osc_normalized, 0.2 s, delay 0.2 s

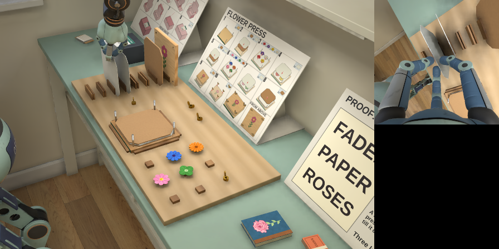R 411 191 970, -6 39 -92, 61 -72 -34, 14, tips 0 -15 147, 13 8 147, -13 7 146. Base. Camera 161 -1090 1632, 31 75 -59, 93 -36 3

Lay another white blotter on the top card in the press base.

[0.000, 0.000, 0.000, 0.000, 0.000, 0.000, 0.82, 0.000, 0.010, 0.000, -0.016, -0.008, -0.004, 0.013, -0.007, 0.000, 0.000, 0.000, 0.000]
